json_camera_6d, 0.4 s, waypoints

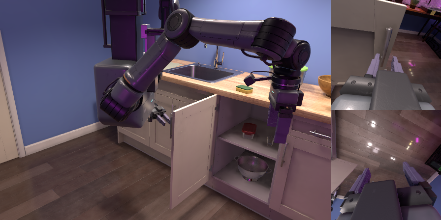R 304 55 724, -2 93 37, -18 36 -92, 94. L 7 77 1639, 58 60 -54, -77 22 -60, 36. Base. Camera 1433, 2 -93 -37
{"right": {"position": [0.304, 0.055, 0.724], "rotation": [0.983, 0.085, -0.162, -0.182, 0.358, -0.916], "gripper": 0.094}, "left": {"position": [0.007, 0.077, 1.639], "rotation": [0.243, -0.767, -0.594, -0.774, 0.216, -0.595], "gripper": 0.036}, "base": [0.000, 0.000, 0.000]}

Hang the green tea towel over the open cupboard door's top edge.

{"right": {"position": [0.304, 0.055, 0.724], "rotation": [0.983, 0.084, -0.162, -0.182, 0.358, -0.916], "gripper": 0.094}, "left": {"position": [-0.004, 0.066, 1.649], "rotation": [0.241, -0.768, -0.593, -0.774, 0.216, -0.595], "gripper": 0.036}, "base": [0.000, 0.000, 0.000]}
